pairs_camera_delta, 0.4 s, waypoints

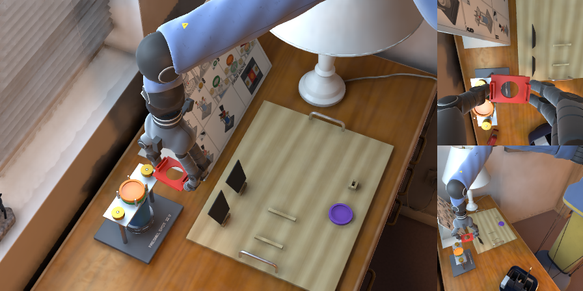R -96 52 1522, 2 60 80, 84 42 -34, 72, tips 0 -48 176, 15 46 178, -15 46 178. Base. Camera 2222, -1 -58 -81

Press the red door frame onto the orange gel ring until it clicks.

position x=-92 y=+10 z=-24 rotation rx=-0.3 ry=-3.7 rz=-4.6 grip=-15 thumb thumb_x=+0 thumb_y=+14 thumb_z=-2 index index_x=+0 index_y=-11 index_z=-2 middle middle_x=+0 middle_y=-12 middle_z=-2
